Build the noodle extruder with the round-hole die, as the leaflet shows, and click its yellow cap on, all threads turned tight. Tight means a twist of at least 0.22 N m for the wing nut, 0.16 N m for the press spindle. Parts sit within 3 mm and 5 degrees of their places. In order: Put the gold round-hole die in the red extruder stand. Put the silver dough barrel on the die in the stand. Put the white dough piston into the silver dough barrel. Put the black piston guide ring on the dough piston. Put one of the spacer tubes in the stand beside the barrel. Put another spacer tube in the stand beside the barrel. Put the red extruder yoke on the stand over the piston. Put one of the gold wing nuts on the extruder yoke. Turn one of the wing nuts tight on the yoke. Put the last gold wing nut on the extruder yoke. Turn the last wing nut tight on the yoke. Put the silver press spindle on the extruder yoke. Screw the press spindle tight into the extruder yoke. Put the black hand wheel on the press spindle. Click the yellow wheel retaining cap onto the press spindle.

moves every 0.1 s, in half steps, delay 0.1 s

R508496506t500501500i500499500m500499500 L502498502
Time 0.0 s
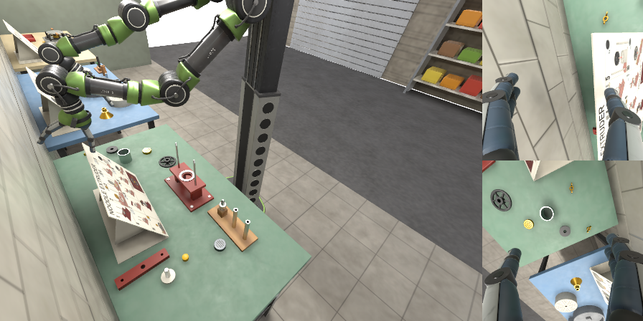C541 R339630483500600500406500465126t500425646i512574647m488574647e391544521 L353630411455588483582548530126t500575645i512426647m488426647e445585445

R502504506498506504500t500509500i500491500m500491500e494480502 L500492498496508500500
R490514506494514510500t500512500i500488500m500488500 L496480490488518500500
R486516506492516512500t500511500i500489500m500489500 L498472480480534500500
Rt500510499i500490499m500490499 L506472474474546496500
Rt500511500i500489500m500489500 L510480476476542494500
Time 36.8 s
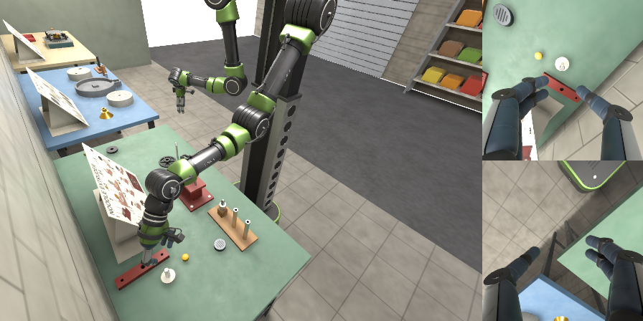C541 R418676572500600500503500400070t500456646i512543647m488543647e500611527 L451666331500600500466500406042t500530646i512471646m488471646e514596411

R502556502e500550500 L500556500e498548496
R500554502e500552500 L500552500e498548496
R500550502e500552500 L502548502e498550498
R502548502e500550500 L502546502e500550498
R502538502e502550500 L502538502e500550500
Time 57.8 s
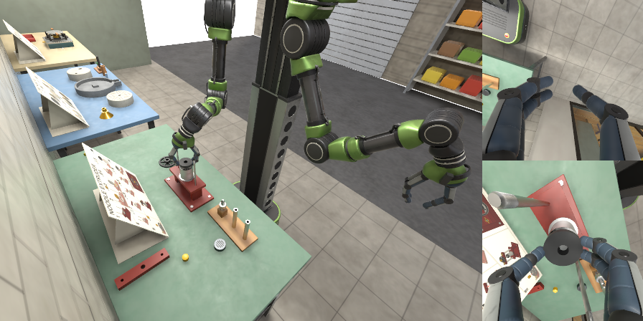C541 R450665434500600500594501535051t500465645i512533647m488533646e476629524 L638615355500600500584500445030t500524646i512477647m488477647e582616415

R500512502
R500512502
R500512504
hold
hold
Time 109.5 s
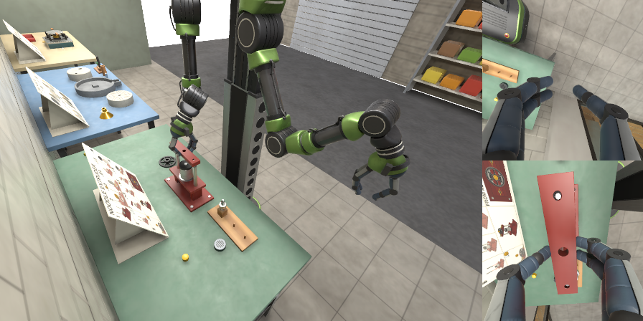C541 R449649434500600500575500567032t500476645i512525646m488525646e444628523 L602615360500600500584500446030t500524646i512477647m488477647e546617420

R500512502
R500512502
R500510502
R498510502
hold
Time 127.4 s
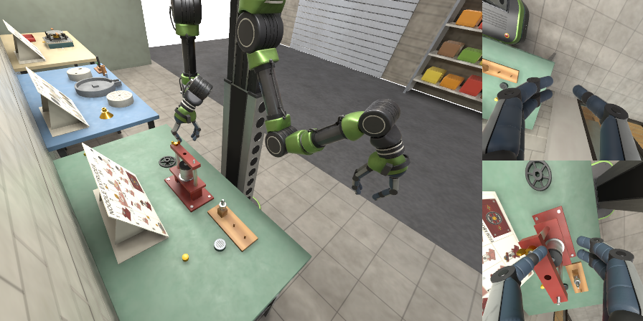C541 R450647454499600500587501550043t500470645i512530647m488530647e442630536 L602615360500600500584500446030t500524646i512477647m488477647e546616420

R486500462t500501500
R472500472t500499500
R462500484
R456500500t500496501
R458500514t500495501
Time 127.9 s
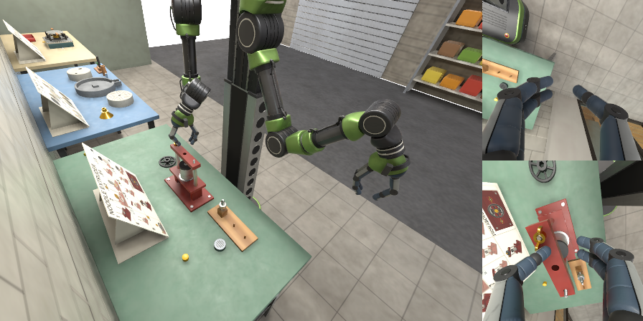C541 R446647447499600500586501550039t500474644i512530647m488530647e442630532 L602615360500600500584500446030t500524646i512477647m488477647e546617420

R466500528t500494501
R478500538t500494501
R492500546t500495501
R506500546
R522500540
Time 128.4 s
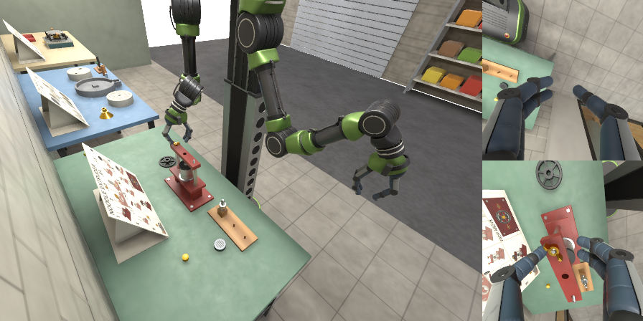C541 R440647453500600500586501550047t500465646i512530647m488530647e441630539 L602615360500600500584500446030t500524646i512477647m488477647e546617420

R534500528t500502500
R542498512t500504500
R542498498t500505499
R536498482t500506499
R528498470t500506499
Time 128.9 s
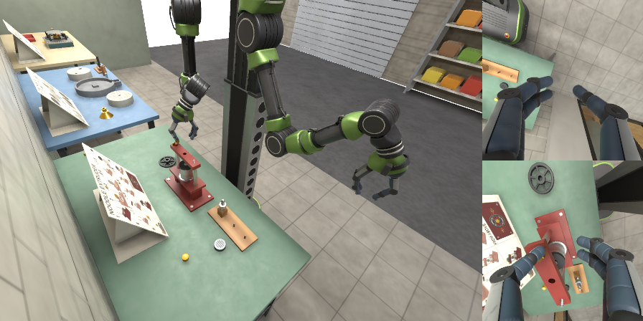C541 R447647457499600500587501550047t500465646i512530647m488530647e441630539 L602615360500600500584500446030t500524646i512477647m488477647e546616420

R514500462t500505499
R498500460
R482500466
R468500474
R460500488t500497501
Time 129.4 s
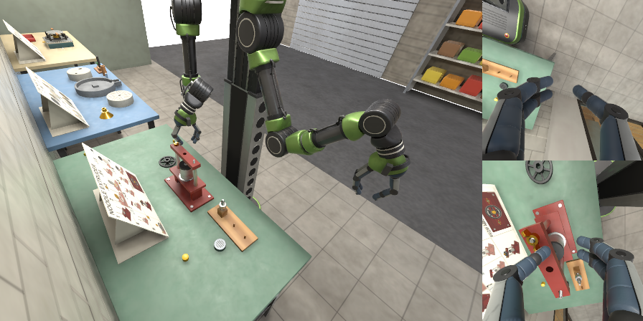C541 R449647449499600500587501550039t500474644i512530647m488530647e443630532 L602615360500600500584500446030t500524646i512477647m488477647e546616420

R456500500t500495501
R460500516t500494501
R468500528t500493501
R480500538
R494500542t500496501
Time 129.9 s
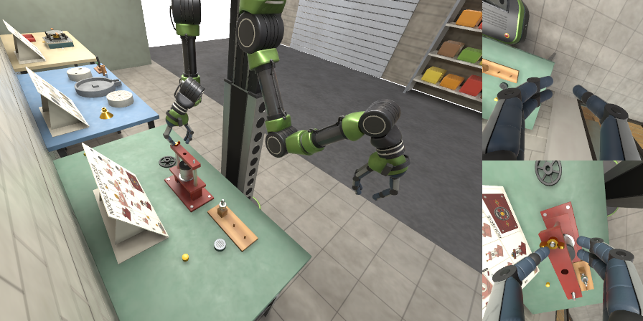C541 R441647450500600500586501550044t500469645i512530647m488530647e441630536 L602616360500600500584500446030t500524646i512477647m488477647e546617420

R508500542
R520500534
R524500524t500502500
R520498514t500504500
R516498508t500506499
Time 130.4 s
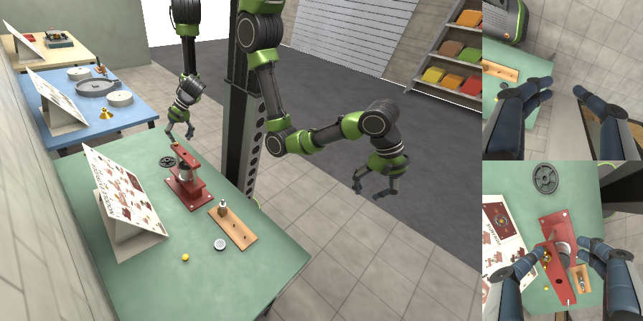C541 R443647456499600499586501550050t500463646i512530647m488530647e440630541 L602615360500600500584500446030t500524646i512477647m488477647e546616420

R512500504t500508499
Rt500509499
Rt500510498
R506498504t500511498
Rt500512498
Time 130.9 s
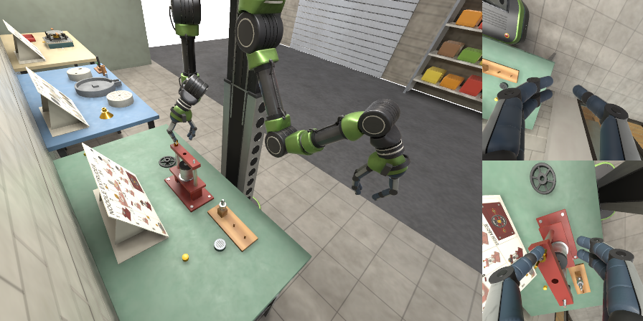C541 R444647457499600500587501550049t500463646i512530647m488530647e440630540 L602615360500600500584500446030t500524646i512477647m488477647e546616420

Rt500512498
Rt500513498
hold
Rt500513498
R508498500t500512497
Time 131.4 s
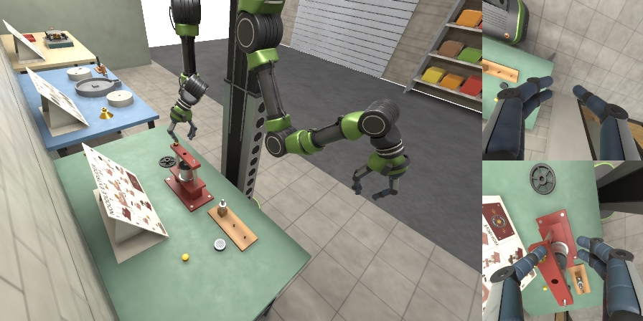C541 R444647457499600500587501550046t500467646i512530647m488530647e440630540 L602615360500600500584500446030t500524646i512477647m488477647e546616420

R518498498t500512497
R524498494
R526498492
R522498490
hold
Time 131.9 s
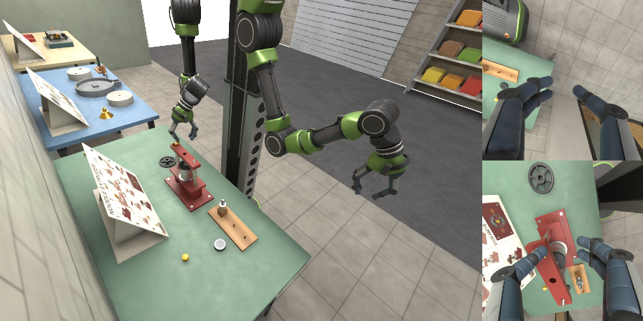C541 R446647456499600500587501549045t500467645i512530647m488530647e441630539 L601615360500600500584500446030t500524646i512477647m488477647e546616420

Rt500513498
Rt500514497
hold
hold
Rt500515497
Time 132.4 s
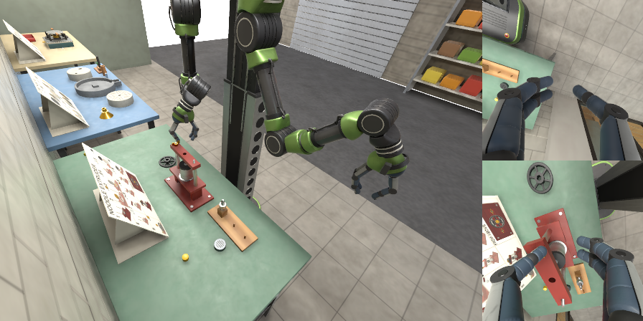C541 R446647456499600500588501548046t500467645i512530647m488530647e441630538 L601615361500600500584500446030t500524646i512477647m488477647e546616420

R512496496
R504496502
R498488504t500516497
R494476506
R494470504
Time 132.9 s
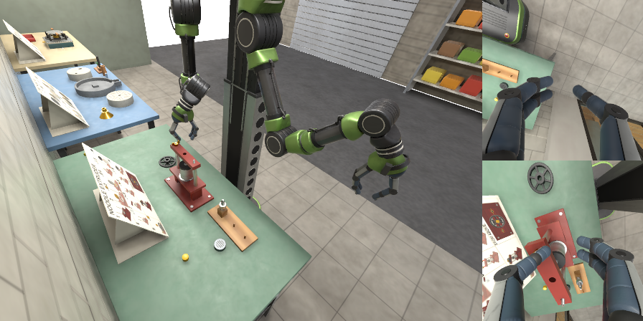C541 R446645456499600500587501549032t500480643i512530647m488530647e441630539 L602615360500600500584500446030t500524646i512477647m488477647e546616420

Rt500493502
Rt500488503
Rt500488503
R498498504t500493501
hold
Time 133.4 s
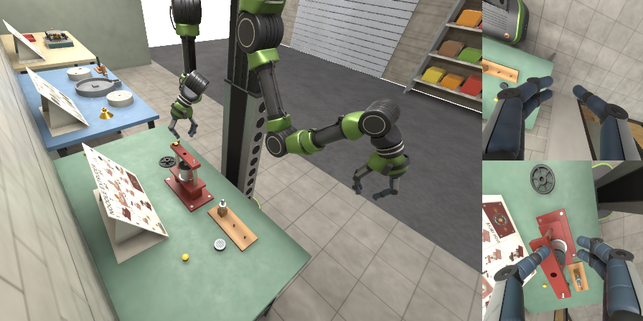C541 R445643457499600500587501550042t500470646i512530647m488530647e441630538 L602615360500600500584500446030t500524646i512477647m488477647e546617420

R492496504500502500500t500497500i500501500m500501500
R474490508500504500500t500498500
R446492514500508500500
R414506522500514500500i500501500
R392524526500518500500
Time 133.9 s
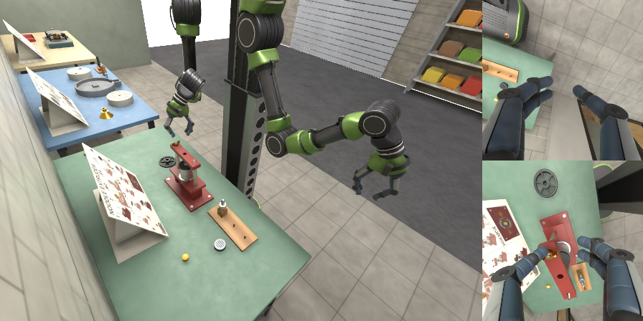C541 R437642458500600500589500546045t500468646i512530647m488530647e440630540 L602615360500600500584500446030t500524646i512477647m488477647e546616420

R378536529500520500500
R374542529500520500500
R372544529500520502500
R372546529500520502500
R372546531498520502500
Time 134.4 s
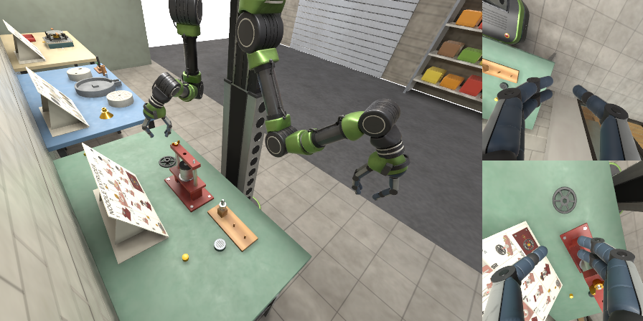C541 R410651464501600500595499532046t500468646i512531647m488530647e442630547 L602615360500600500584500446030t500524646i512477647m488477647e546616420

R372546531498520502500
R372546531500520502500
R372546531500522502500
R370546531500522502500
R370546529500522502500
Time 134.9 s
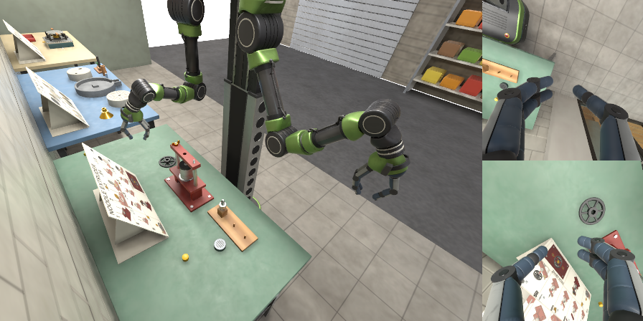C541 R382661470501600500599499517046t500468646i512531647m488530647e443630543 L602615360500600500584500446030t500524646i512477647m488477647e546616420

R370546529500520504500
R370544529500520504500
R370544529500520502500
R370544529500520502500
R372546529500520502500
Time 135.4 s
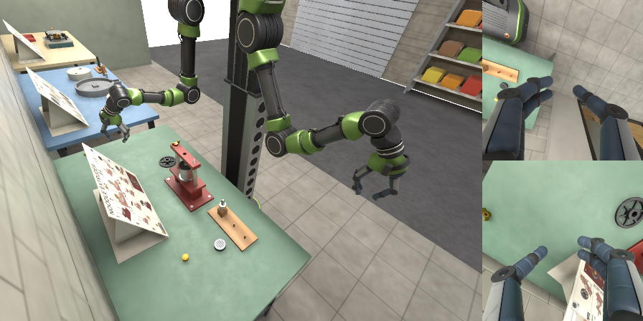C541 R354671476501600500600499502046t500468646i512531647m488530647e434630533 L602615360500600500584500446030t500524646i512477647m488477647e546616420

R372546529500520502500
R370544529500522502500
R370544529500522502500
R370544529500522502500
R374544529500520502500
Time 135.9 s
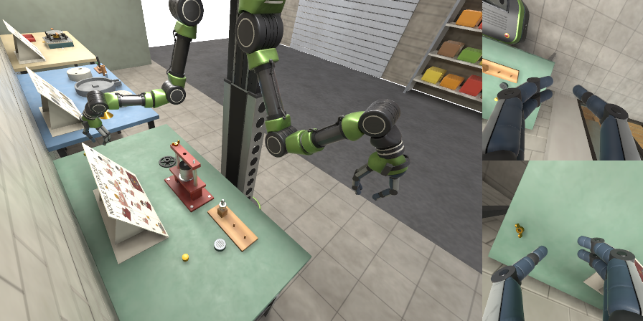C541 R325682482501600500599499485046t500468646i512531647m488530647e416625524 L602615360500600500584500446030t500524646i512477647m488477647e546616420

R380546527500518502500
R394544526500516502500
R416544520500514502500
R442534514500512504500
R470520506
